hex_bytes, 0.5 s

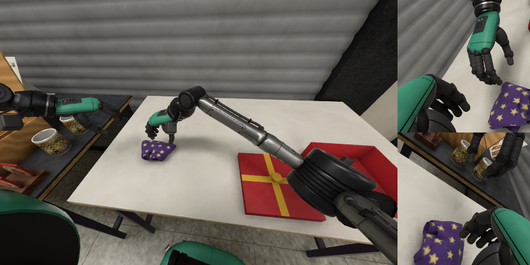R -151 360 335, -13 99 4, -95 -14 28, 54, tips 15 12 124, 21 82 125, 4 81 125, -12 82 122, -27 84 109. L -309 293 332, 21 97 14, -77 25 -58, 34, tips 15 -22 125, 21 -71 125, 4 -71 125, -12 -71 122, -28 -73 109. Base. Head 15 37. Camera 1283, -3 71 71, 100 4 0

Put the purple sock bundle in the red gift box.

80F81CA158007AA9F46FC800800800800800800800800800800800800800800800800800800800800800A56800800800800800800800800800800800800800800800800800800800800
